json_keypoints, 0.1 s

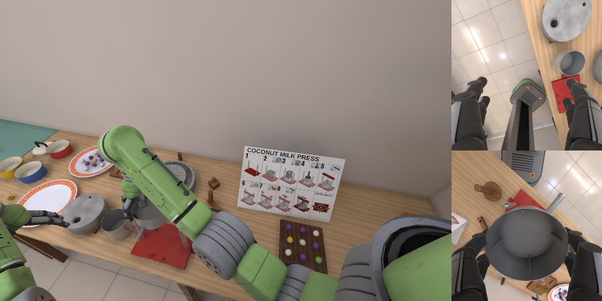R 493 111 301, 0 -1 -100, -15 99 -1, 112, tips 19 -64 148, 18 64 148, -18 64 147, -18 -65 147. L 475 430 286, -1 0 -100, 64 -77 0, 126, tips 18 74 147, 18 -74 147, -18 -74 147, -18 74 147. Base. Camera 113 -14 849, 69 -21 -69, -29 -96 1
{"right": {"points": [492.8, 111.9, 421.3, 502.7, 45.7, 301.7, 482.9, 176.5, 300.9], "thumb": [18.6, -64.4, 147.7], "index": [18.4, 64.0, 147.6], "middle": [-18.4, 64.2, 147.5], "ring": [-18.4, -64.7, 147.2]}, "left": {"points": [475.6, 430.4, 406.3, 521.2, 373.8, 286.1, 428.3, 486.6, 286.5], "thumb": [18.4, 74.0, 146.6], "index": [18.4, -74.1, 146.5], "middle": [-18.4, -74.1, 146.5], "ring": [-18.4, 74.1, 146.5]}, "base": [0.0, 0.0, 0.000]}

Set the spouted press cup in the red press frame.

{"right": {"points": [492.8, 109.5, 422.4, 501.6, 51.2, 302.6, 484.1, 167.1, 302.2], "thumb": [18.5, -47.7, 150.3], "index": [19.4, 36.0, 150.4], "middle": [-17.4, 35.2, 150.3], "ring": [-17.4, -36.7, 150.2]}, "left": {"points": [475.6, 428.0, 407.1, 521.2, 371.8, 286.6, 428.4, 484.6, 287.5]}, "base": [-1.3, 14.2, 0.011]}
